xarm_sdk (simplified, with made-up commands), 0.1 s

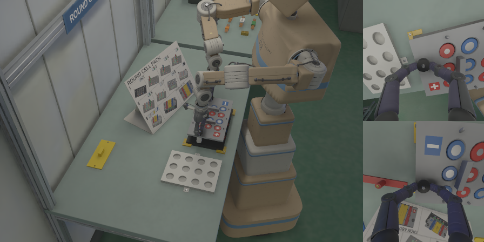R 313 -84 92, 0 0 -100, 38 92 0, 21, tips 0 -19 145, 0 19 146. L 413 145 92, 0 0 -100, -57 -82 0, 21, tips 0 19 145, 0 -19 146. Base. Camera 685 1331 1369, -11 -70 -71, -99 15 0
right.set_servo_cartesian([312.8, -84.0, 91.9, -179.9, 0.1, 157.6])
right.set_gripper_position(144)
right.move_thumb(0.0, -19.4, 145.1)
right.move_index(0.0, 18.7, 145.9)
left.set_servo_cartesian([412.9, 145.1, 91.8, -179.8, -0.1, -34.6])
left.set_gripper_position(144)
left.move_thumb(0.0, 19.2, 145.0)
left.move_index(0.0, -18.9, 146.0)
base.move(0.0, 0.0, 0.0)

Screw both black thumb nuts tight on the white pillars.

right.set_servo_cartesian([313.0, -83.6, 91.9, -179.9, 0.1, 157.3])
right.set_gripper_position(44)
right.move_thumb(0.0, 4.0, 134.2)
right.move_index(0.0, -15.3, 127.9)
left.set_servo_cartesian([413.2, 144.4, 92.4, -179.9, -0.1, -52.1])
left.set_gripper_position(46)
left.move_thumb(0.0, -3.0, 135.1)
left.move_index(0.0, 13.8, 129.7)
